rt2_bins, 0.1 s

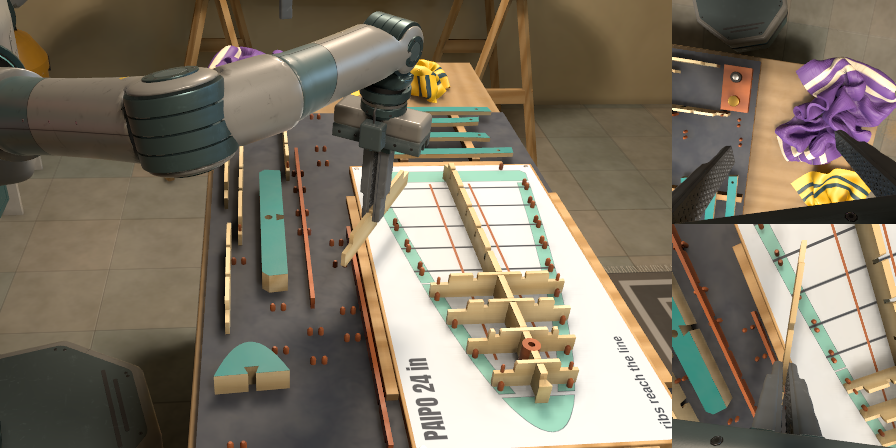R 581 -455 995, -2 0 -100, 69 -73 -1, 5. L 639 173 1105, 0 0 -100, 0 100 0, 128. Base. Camera 138 -1313 1620, 34 76 -56, 92 -38 4

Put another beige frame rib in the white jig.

0 143 132 128 128 129 104 255 128 128 128 128 128 128 0 128 128 128
